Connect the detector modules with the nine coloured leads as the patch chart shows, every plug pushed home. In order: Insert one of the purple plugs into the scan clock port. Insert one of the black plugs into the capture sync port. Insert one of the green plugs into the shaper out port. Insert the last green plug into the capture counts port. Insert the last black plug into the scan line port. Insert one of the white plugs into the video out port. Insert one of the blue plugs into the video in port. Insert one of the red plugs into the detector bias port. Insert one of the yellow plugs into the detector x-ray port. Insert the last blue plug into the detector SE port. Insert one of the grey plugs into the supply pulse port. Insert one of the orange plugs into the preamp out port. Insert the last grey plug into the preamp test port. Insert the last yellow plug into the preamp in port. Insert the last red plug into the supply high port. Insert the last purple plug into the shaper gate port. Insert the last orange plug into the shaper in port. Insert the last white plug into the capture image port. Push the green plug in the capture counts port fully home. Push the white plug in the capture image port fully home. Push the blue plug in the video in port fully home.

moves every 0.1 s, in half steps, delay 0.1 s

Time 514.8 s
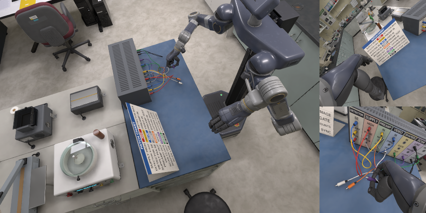C562 R491762470511596474401510496000t517535606i519556608m506545562r490543555l478542550e537732556 L546683325500600500596500526096t515512623i521394624m504394625r487393622l472396602e614695324

R490494553500574494500e485506486
R490494551500574494500e481508485
R488496551498572493500e480506482
R484496550498572493500e472484488
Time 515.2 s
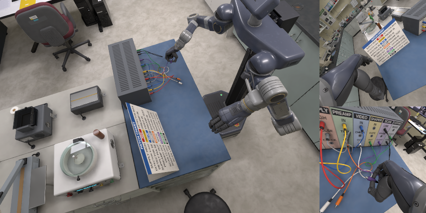C562 R488761481499595470414515549000t518535606i519556608m506545562r490543555l478542550e535734554 L546683325500600500596500526096t515512623i521394624m504394625r487393622l472396602e614695324

R471496544497570495500e459452491
R445496535497568495500e447432490
R420498526497562495500e441422482
R405500515497550497500t504516491i503486491e441422471
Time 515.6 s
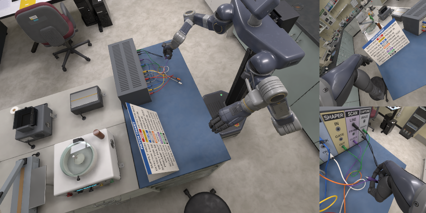C562 R478760490487595471451519585000t518535606i519556608m506545562r490543555l478542550e528726552 L546683325500600500596500526096t515512623i521394624m504394625r487393622l472396602e614695324

R402502508498534499500t503517490i503484490e452450464
R410506504499518502500t503517490e463476463
R427508503499508502500
R449506503499504502500
